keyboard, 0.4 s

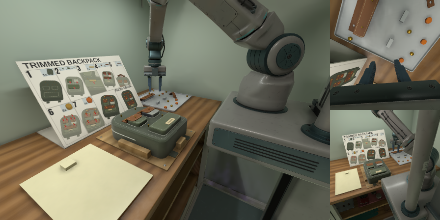R -49 221 781, 0 100 0, 100 0 9, 42. Base. Camera 324, 1 40 92, 100 -3 0

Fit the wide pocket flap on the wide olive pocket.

> a15 f17 w89 e20
